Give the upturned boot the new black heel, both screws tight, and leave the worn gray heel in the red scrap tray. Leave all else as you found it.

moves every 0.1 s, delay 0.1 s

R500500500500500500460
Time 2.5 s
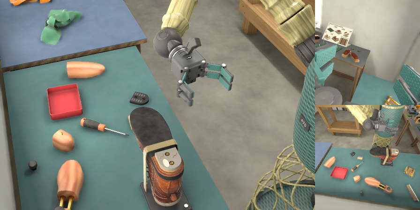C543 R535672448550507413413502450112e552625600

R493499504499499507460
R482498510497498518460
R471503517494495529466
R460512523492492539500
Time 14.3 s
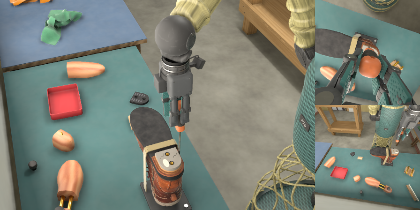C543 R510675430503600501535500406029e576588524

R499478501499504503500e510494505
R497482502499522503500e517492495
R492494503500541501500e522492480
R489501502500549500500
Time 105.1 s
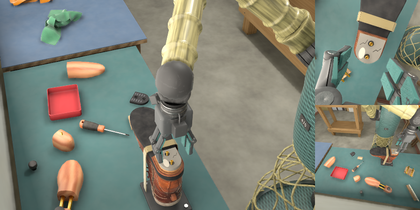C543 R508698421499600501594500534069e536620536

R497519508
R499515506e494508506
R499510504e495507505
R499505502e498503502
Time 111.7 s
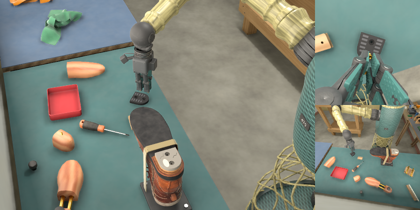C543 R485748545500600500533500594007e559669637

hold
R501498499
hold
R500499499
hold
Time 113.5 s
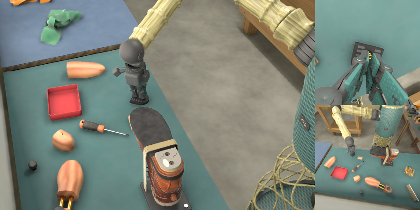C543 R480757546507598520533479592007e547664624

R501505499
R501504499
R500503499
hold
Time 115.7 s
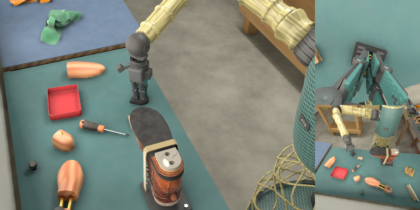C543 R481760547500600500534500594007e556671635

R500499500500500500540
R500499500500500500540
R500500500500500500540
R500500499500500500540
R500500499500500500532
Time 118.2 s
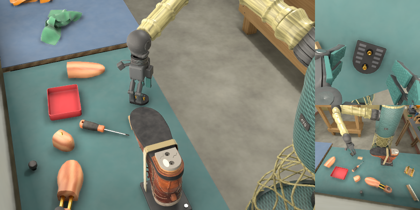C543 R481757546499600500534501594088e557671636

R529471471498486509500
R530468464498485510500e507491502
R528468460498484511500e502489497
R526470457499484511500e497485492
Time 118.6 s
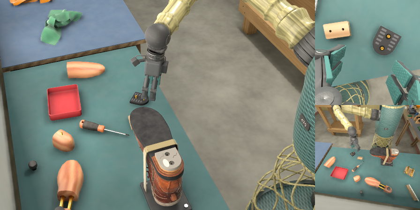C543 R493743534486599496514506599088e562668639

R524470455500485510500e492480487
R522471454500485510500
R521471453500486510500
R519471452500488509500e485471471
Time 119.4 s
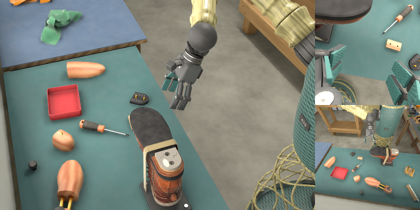C543 R511717493461591487473503596088e551645618

R510474448500496503500e486469452
R507475448e488471451
R505476447500499501500e489474449
R503477447e490478449
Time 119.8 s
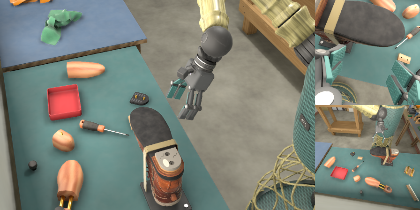C543 R515706470458589485466500594088e545631596

R501478446e491480448
R497479445499500500500e492484449
R494482446e493488450
R490487452e493493455
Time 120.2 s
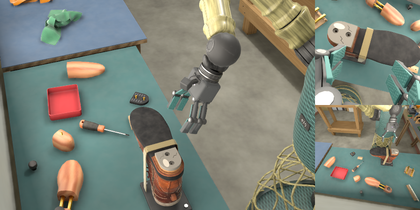C543 R515696446457589485466499594088e541622572

R487492459e493497461
R486499470e493502472
R486504480e493505482
R491503491
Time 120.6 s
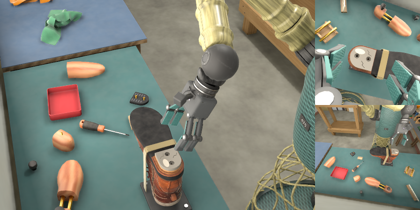C543 R510692428457589485466499594088e538620555

R497501498
R500500500
hold
hold
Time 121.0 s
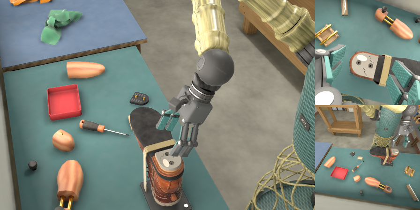C543 R508693426457589485466500594088e536621552

hold
R498511499
R495522498
R493529497e490512494
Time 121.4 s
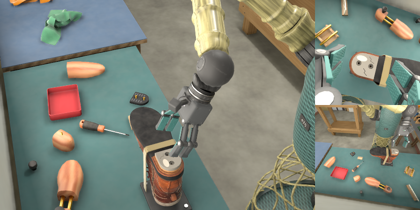C543 R508695425457589484466500594088e536621552

R493528497e489513494
R495522498
R497514498
R499507499
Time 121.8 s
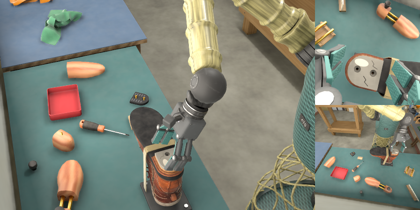C543 R504707424457589485466500594088e532626549

hold
hold
hold
R501500500500500500470
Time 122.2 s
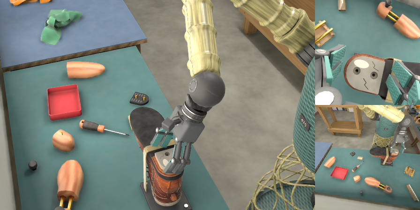C543 R504708424457589485466500594088e532627549

hold
R500499500
hold
hold
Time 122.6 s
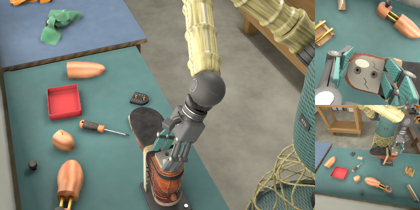C543 R504708424457589485466500594065e532626549

hold
R500498499500500500492
R500496499
R500492500
R498490500
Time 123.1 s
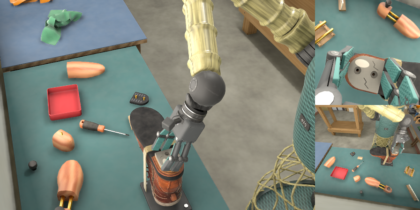C543 R504707424457589485466500594064e532626549

R488489502e499502504
R476490504e497506507
R463495512500501500500e495510513
R454501521e493514518
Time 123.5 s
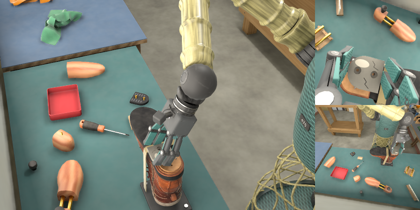C543 R497703425457589485466500594064e532627551

R450505527499501500500e493516523
R450507531499501501500e494516526
R452509534500501501500e494517525
R454510536e495517524
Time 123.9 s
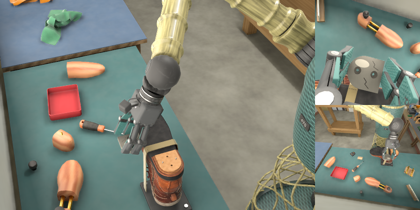C543 R475706438457589485468501595064e529634560

R454511537500502501500e496517525
R456513539e496518524
R458513540500501500500e497518524
R459513541500501500500e498518523
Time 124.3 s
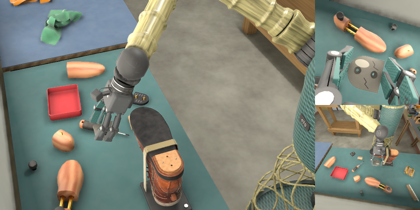C543 R455711455457589486469500595064e527642571

R460514542e499517522
R462514542500501501500e500516521
R463515543500502501500e499518520
R463516545e500518520
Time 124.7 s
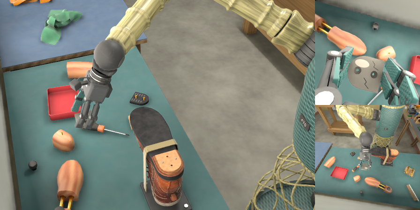C543 R438718474457589486471500596064e526649581

R465516545e500518519
R467516546500501500500e500518518
R468516547500502501500e501517518
R469518547e502517517
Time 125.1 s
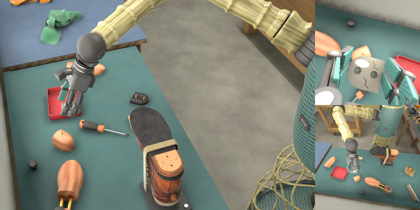C543 R422725495457589487472501596064e526658590

R471518548500501501500e502517517
R474519549e502518517
R476519550501501500500e503517516
R479521550501502500500e504518516
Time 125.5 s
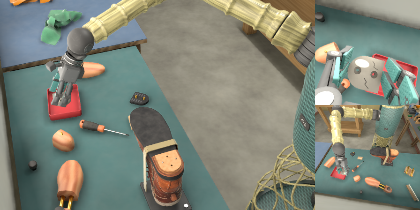C543 R410734517456589487473501596064e527666598

R484520546e505517517
R489519541
R495516530
R500515520
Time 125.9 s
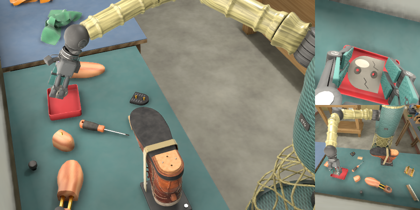C543 R403743537456589488475500597064e529673605

R501509510
hold
R501499499500501500500
hold
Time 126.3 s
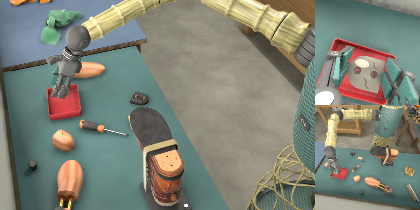C543 R403746541456589489475500597064e531675608

hold
R502511498
R503523496
R503527496e498510500
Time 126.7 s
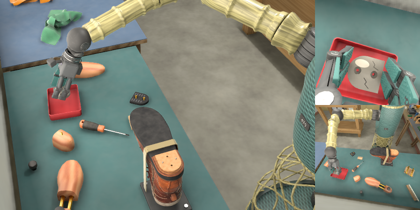C543 R404750540456589489476500597064e530675608

R502523497e498510500
R502517498e499507500
R502511498e499505500
R502505499
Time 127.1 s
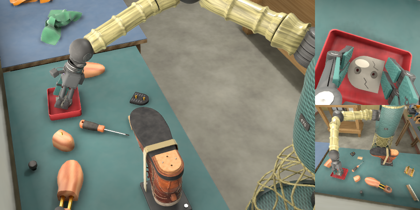C543 R405759539456589489476500597064e529679607

R501501500
hold
hold
hold
R500501500500500500515
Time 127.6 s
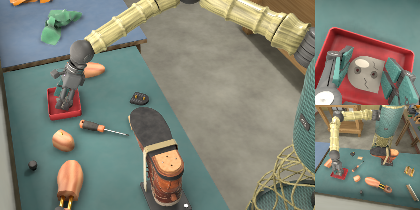C543 R405760539456589489476500597064e529680607

hold
hold
hold
hold
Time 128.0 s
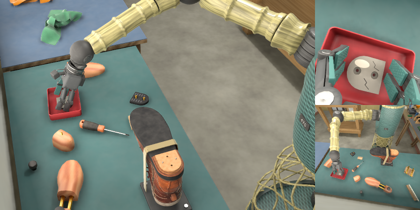C543 R405760539456589489476500597079e529680607

R500499499
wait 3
R500487500
R501475500
R505469499
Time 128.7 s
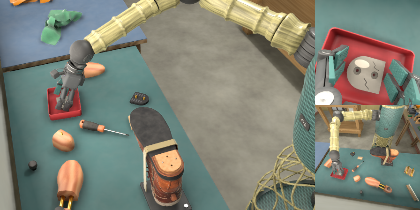C543 R405759539456589489476500597079e529679607

R511470500500502500500e508488508
R524470502500505499500e515485516
R538470503500508498500e521482522
R549473504500511498500e525482526
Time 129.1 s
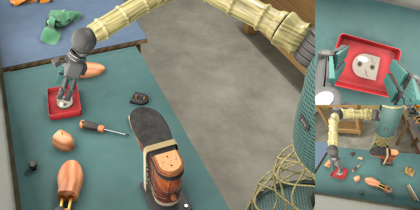C543 R410746540456589491479500598079e534673611

R556480504500512498500e527485528
R559488505500513498500e527489527
R560494505500513498500e526494526
R560497505501513498500e524498524
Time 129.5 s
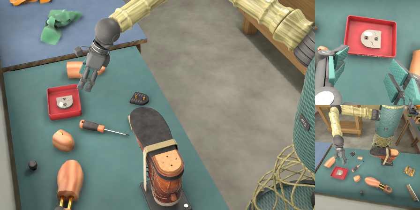C543 R434737541456590498497501600079e546666623

R561500505501513498500e523500522
R560504506500513498500e523501521
R558508506500513499500e520505519
R552512505501512499500e516507516
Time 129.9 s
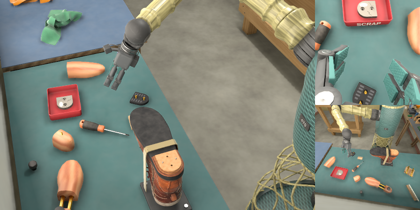C543 R460736544457590507517501599079e557666634

R544515504501511499500e512508513
R531517504500508499500
R519518503500505499500
R508512501
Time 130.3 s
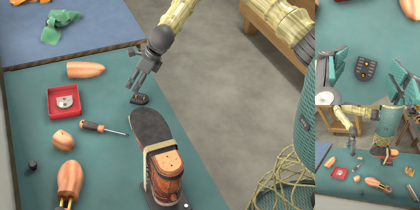C543 R479742546458590513532501595079e563670640

R502504500
hold
hold
R498511500
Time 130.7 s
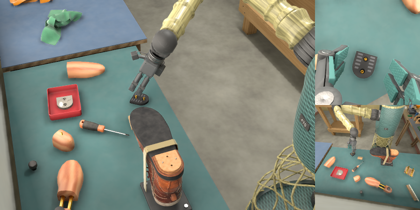C543 R481745546459590514534500594079e563671640

R495522501
R494529502
R494529503e493509497
R495521502e494508497
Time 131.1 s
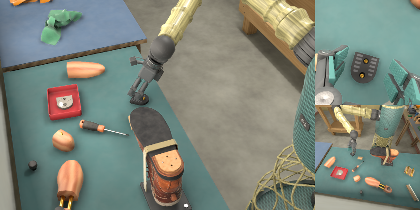C543 R479754547460590515534500594079e561672639

R497514501e496505498
Re499503500
R501501499
hold
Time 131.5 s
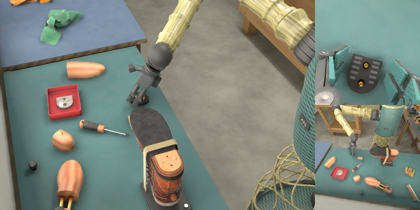C543 R477761548459590515534500594079e559675639

hold
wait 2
R500500500500501500472
hold
hold
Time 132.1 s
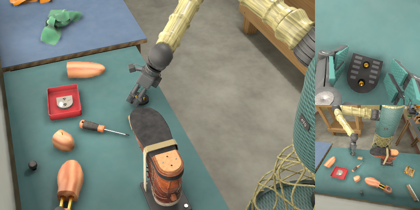C543 R477761548459590515535500594079e559675639

hold
hold
hold
hold
